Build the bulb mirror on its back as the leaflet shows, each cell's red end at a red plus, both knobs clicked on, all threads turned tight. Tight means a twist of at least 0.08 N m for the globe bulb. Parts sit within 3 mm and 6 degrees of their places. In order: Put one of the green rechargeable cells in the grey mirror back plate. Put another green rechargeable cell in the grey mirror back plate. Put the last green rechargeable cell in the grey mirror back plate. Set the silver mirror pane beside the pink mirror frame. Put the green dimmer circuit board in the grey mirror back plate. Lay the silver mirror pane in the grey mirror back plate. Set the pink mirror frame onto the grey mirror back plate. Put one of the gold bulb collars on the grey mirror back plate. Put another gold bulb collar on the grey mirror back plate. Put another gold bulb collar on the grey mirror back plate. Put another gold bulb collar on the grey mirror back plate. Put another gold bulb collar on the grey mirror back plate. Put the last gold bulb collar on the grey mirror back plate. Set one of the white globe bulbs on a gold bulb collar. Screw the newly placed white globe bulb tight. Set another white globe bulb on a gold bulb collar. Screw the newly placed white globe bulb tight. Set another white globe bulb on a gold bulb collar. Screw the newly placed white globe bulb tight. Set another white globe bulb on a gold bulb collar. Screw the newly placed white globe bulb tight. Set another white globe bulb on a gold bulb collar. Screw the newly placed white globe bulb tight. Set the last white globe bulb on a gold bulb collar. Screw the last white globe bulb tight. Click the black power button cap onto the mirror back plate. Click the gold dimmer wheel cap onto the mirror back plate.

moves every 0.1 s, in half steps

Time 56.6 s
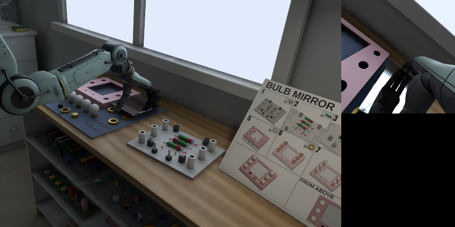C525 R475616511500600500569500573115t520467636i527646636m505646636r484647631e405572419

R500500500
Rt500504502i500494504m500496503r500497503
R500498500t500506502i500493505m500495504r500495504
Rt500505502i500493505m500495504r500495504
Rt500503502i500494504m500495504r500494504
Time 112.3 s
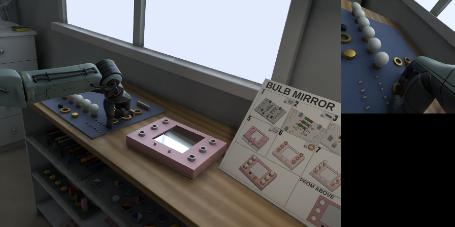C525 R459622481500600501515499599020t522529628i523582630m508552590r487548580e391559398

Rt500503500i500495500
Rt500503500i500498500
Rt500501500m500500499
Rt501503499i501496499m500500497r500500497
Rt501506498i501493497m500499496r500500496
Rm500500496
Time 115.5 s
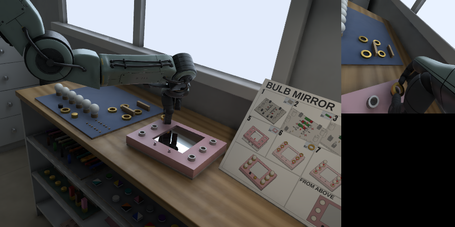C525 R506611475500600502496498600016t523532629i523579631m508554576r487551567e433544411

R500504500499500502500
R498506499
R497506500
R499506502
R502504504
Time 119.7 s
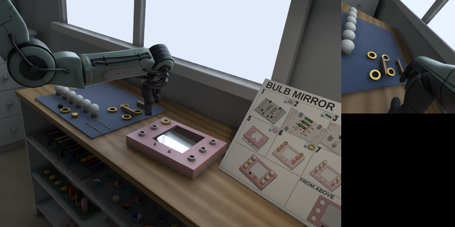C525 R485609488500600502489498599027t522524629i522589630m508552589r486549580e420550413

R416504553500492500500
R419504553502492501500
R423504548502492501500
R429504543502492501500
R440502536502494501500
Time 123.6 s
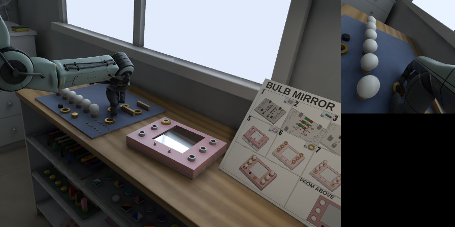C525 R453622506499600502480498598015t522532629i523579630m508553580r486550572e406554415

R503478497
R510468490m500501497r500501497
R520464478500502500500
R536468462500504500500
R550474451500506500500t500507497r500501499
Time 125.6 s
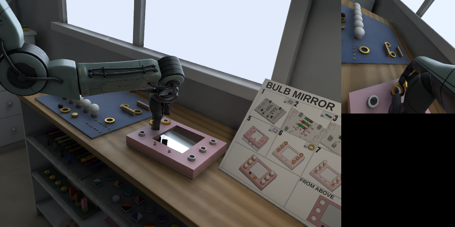C525 R497611462499600502496498600015t522532629i523579631m508554576r486552567e422551404

hold
R499504502
R497506500
R496506499
R497506500
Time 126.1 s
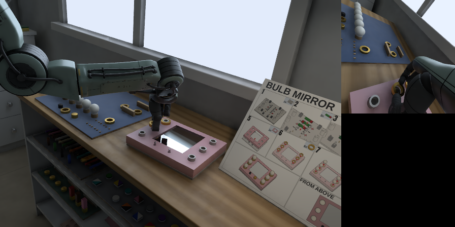C525 R496612462500600502496498600015t522532629i523579631m508554576r486552567e421551404

R500504503
R503502505
R505502504
R506502499
R504502495
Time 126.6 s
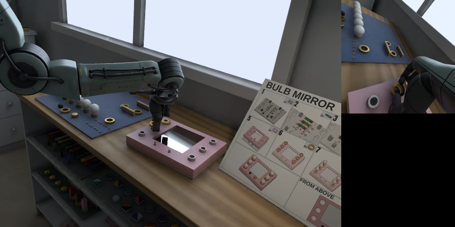C525 R497612463500600502496498600015t523532628i523580631m508554576r486552567e422551404

R501502493
R498502493
R495502496
R494502501
R496502502
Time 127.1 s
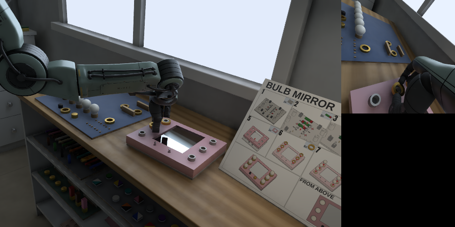C525 R496613462500600502496498600015t522533628i523580631m508554576r486552567e421551404

R497502503
R502502504t500506498i502491496
R503504503
R501506498
R501506498
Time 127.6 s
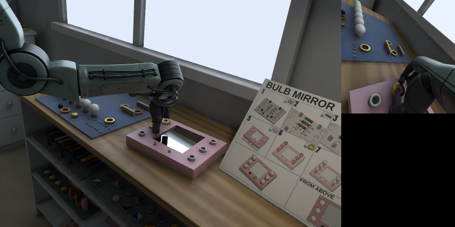C525 R497614462500600502496498600015t522533629i524580630m508554576r486552567e422551404

R500504500
hold
hold
Rt500503499i501495498
Rt499500500i500499500
Rt500499500i500501500
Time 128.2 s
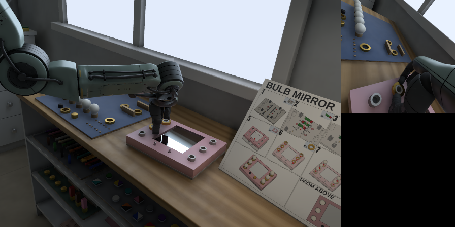C525 R497615463500600502496498600015t522532629i524580631m508554576r486552567e422551404

hold
Rt500499500i500501500
Rt500498500
Rt500494500i499505499m500500501r500500501
Rt500493500i499507499m500499506r500498505
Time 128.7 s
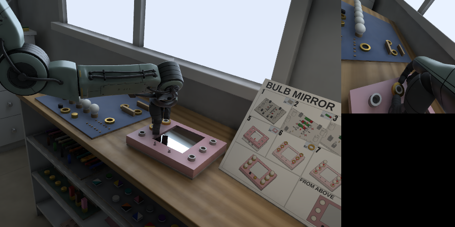C525 R497615463500600502496498600020t522529629i523583631m508554576r486552568e422551404

Rt500496500i499505500m500500507r500497508
Rm500500507r500497508
R497490500502502501500t500499500i499501500m500500507r500499506
R494474501502504501500m500499506r500500504
R478472508500512500500
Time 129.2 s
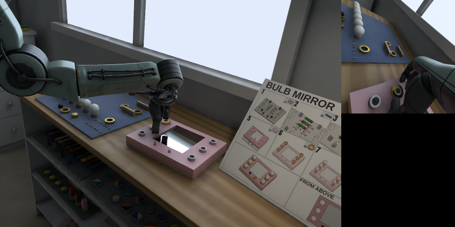C525 R496612463499600503497497600028t522524629i522588630m508552587r486548578e421551404

R454482519498524499500m500500502r500500502
R436492525498532499500
R428498529500536500500
R426502531501538498500t500501500
R428504529501538498500
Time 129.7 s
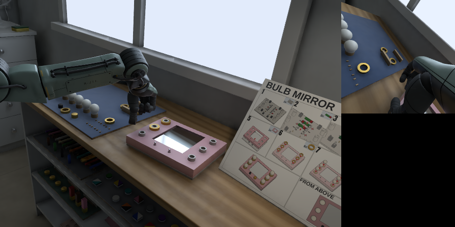C525 R479609469501600502528498596028t522524629i522589630m508552589r486548580e399558399

R428504529502536501500
R428504529502536501500
R430504529501534498500
R436504525501532498500
R455502518500524500500
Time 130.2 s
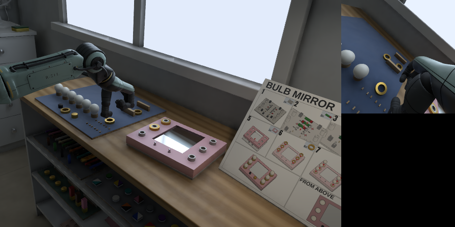C525 R460610477502600502559498581027t522524629i522589630m508552589r486548580e382559390

R481500508
R496500502502502501500
R500502500
hold
R495508506
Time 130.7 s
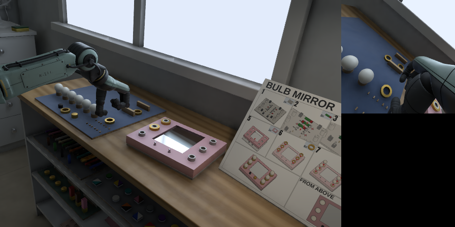C525 R457610478502600502562497578027t522524629i522589630m508552589r486548580e381559389

R489524517
R488538518
R491546514
R497542507
R499532502
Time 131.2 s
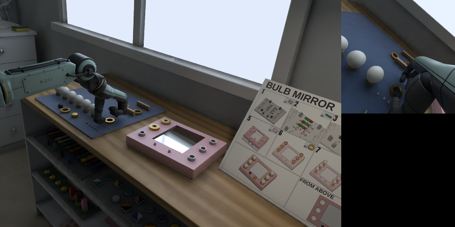C525 R455620482501600502562498578027t522524629i522589630m508552589r486548580e382559390

R500520500
hold
Rt500503500i500497500
R500506500t501505500i501495500
hold
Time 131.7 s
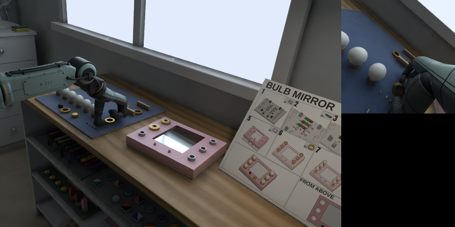C525 R455622482501600502562498578025t522526628i522586630m508552589r486548580e382559390

Ri501495500
Ri500495500
Rt500504501i500495500
Ri500495500
Rt500504501i500498500
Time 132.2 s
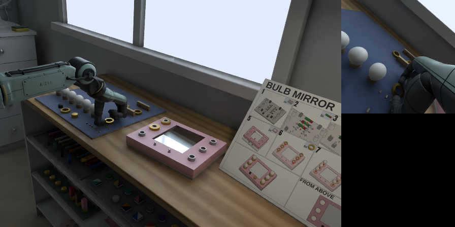C525 R455622482501600502562498578019t522528628i523579630m508552589r486548580e382559390

Rt501502500r500500499
Rt501504499i501495498m500500497r500500497
Rt501506498i501492496m500500496r500500496
hold
Rm500500496r500500497
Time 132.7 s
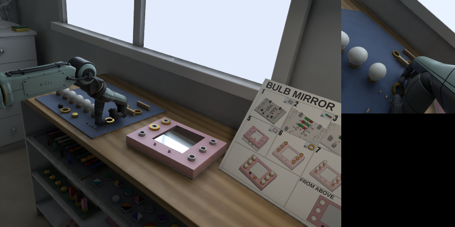C525 R455622482501600502562498578016t522530628i523579630m508552586r486548576e382559390

Ri501493498m500500496r500500497
Rm500500496r500500497
Rm500500496r500501497
Rm500500496r500501497
R502500501
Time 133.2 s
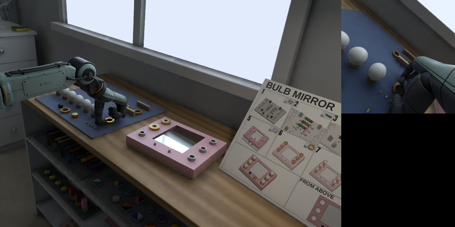C525 R455622482501600502562498578016t522531628i523579630m508553579r486549571e382559390

R502490501m500501497r500501497
R504478498500502500500
R509466489500508500500
R522462476500518500500m500501499r500502498
R537464461500526500500
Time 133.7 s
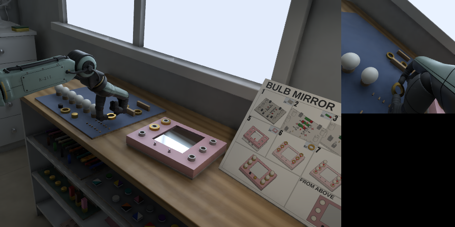C525 R458616479502600502568497573016t522531629i523579630m508554576r486551568e381559389

R547470451500530500500
R553476448500532500500
R555478444497534500500
R557480443497534500500
R558482441498534499500
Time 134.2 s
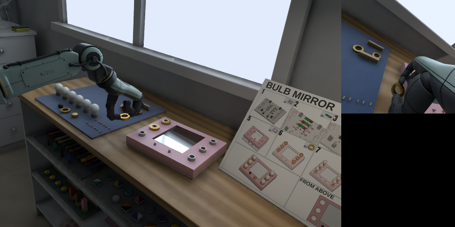C525 R472608464501600502587498549017t522531629i523579630m508554576r486552567e381559390

R558486441498534499500
R555492444498534499500
R552498449498530499500
R536510462498522499500
R518526481498512499500
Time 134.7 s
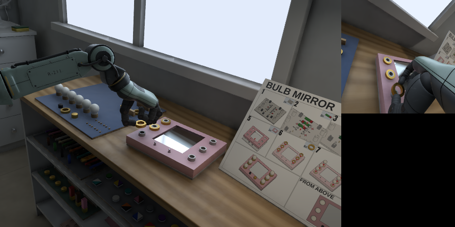C525 R486607450502600502597498523017t522531629i523579630m508554576r486552567e384559392

R505526494
R500512500
hold
hold
hold
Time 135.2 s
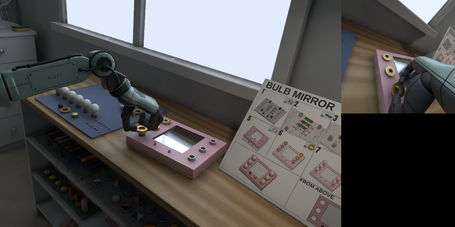C525 R486611449502600501598498521017t522531629i523579630m508554576r486552567e384559392

R502502501499500507500
R503504503497500513500
R505506504498500509500
R500506503
R500504500
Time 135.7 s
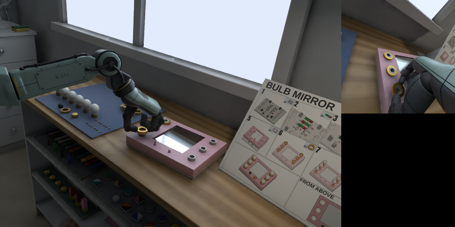C525 R487612450496600500598504521017t522531629i523579630m508554576r486552567e387559394

R504502498
R504502495
R502504494
R497504495
hold
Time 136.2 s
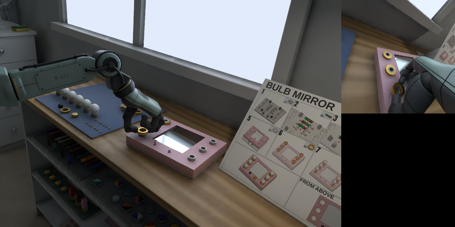C525 R487612449496600500598504521016t523531629i523579630m508554576r486552567e387559394

R494502501
R495502503
R498502506t499505497i501493498
R502502504
R504502501
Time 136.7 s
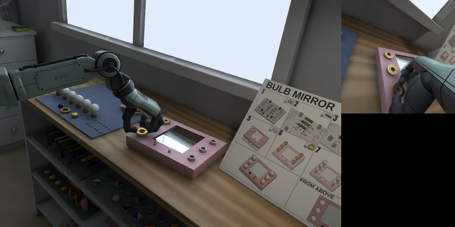C525 R486613450496600500598504521016t522532629i523579630m508554576r486552567e387559394

R504502498
R501504498
R500506497
R500506497
R501504498
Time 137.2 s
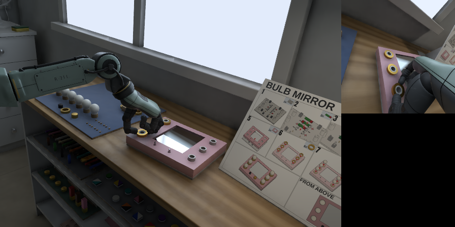C525 R486614450496600500598504521016t522532629i523579630m508554576r486552567e387559394

R501506498
hold
hold
Rt500502499i501496499
Rt500500501i500499500
Rt500499500i500501500
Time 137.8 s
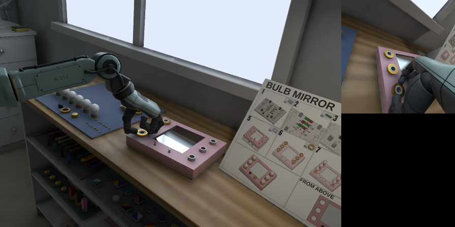C525 R487614450496600500598504521016t522532629i523579631m508554576r486552567e387559394

hold
Rt500498500i500501500
Ri500501500
Rt499494500i499506500m500500501r500500501
Rt500493500i499508499m500499506r500498505
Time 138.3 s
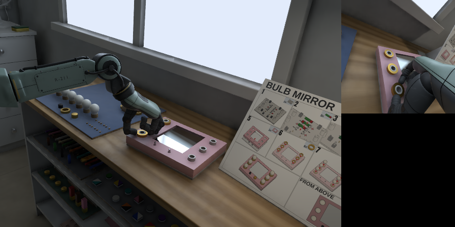C525 R487615449496600500598504521021t522529629i523582631m508554576r486552567e387559394

Rt500496500i499508499m500500507r500499506
Ri499506500m500500507r500499506
R499490502i500502500m500500506r500499506
R499474504500496500500i500500501m500499506r500499505
R500468513500486500500i500498500m500499505r500498505
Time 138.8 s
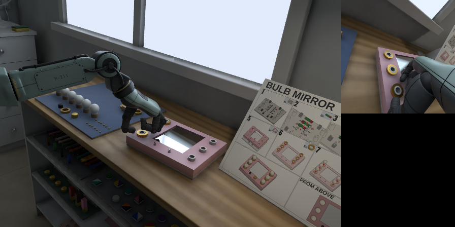C525 R486612450496600500597504522028t522525629i522590630m508553587r487550577e387559394

R499474527498474499500
R498484537497466497500i500499500
R499490543498462499500
R496494543498462499500
R496494543498464499500
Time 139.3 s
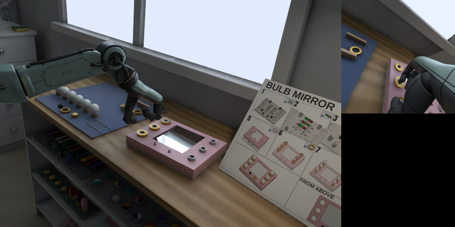C525 R486607460499600497586503552027t522525629i522589630m508553590r487548580e391559396

R496496543498464499500
R496496543500464497500
R497498542501464498500
R496500540501464498500
R497498542501464498500
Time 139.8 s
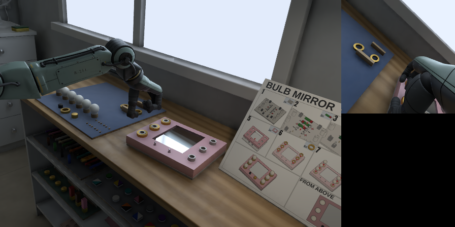C525 R485607472503600496562502578027t522525629i522589630m508553590r487548580e397558401

R497500542501464498500
R497500542500464497500
R496500540500464497500
R497500542503464497500
R497502542503464497500
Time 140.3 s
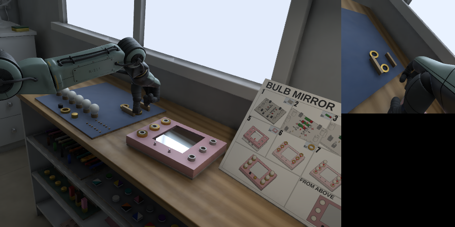C525 R484607483507600497531501595027t522525629i522589630m508553590r487548580e405556406

R496504540501464498500
R497504542501464498500
R497504542501464498500
R496504540501464498500
R497504542504464498500
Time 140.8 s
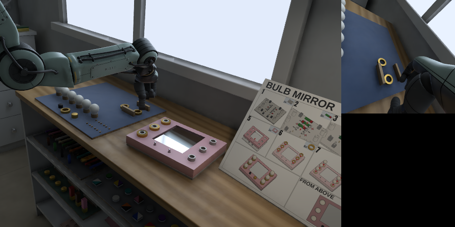C525 R484608495510600500496500600027t522525629i522589630m508553590r487548580e415552414

R497506542504464498500
R497508539501464498500
R497510539501466498500
R499506530503474500500
R500502513503488500500
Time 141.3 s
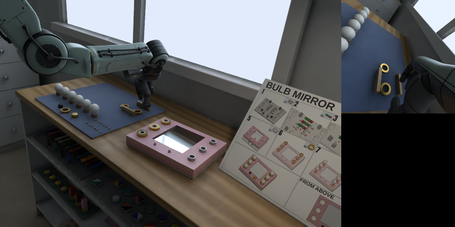C525 R483610506510599506464498593027t522525629i522589630m508553590r487548580e425545424

R499500502
R498498499500500500500
hold
hold
R487516500
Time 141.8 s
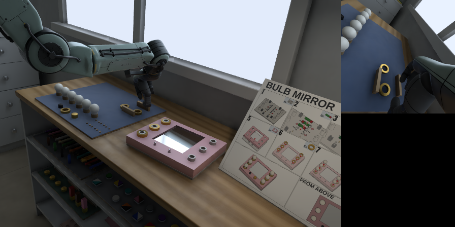C525 R483610506510599506463498593027t522525629i522589630m508553590r487548580e426544424

R476532498
R478544498
R488546498
R496538499
R500528500
